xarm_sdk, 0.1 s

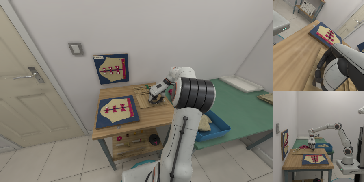R 526 -152 9, 0 -1 -100, 2 100 -1, 0, tips 24 51 155, 26 79 157, 10 62 100, -14 58 89, -30 57 80. Base. Head -14 37. Camera 26 135 553, 78 -19 -60, -24 -97 0
arm.set_servo_cartesian([526.0, -151.6, 9.0, -179.6, -0.3, 179.1])
arm.set_gripper_position(0)
arm.move_thumb(24.3, 51.3, 154.6)
arm.move_index(25.9, 79.4, 156.7)
arm.move_middle(9.5, 61.7, 100.0)
arm.move_ring(-14.0, 57.8, 89.0)
arm.move_little(-30.1, 56.7, 80.4)
base.move(0.0, 0.0, 0.0)
head.move(-13.6, 36.6)

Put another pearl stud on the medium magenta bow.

arm.set_servo_cartesian([525.9, -151.6, 10.2, -179.6, -0.3, 179.1])
arm.set_gripper_position(1)
arm.move_thumb(25.3, 58.2, 151.6)
arm.move_index(26.9, 73.4, 154.6)
arm.move_middle(9.5, 62.7, 97.0)
arm.move_ring(-14.0, 58.8, 86.0)
arm.move_little(-30.0, 57.3, 78.3)
base.move(0.0, 0.1, 0.0)
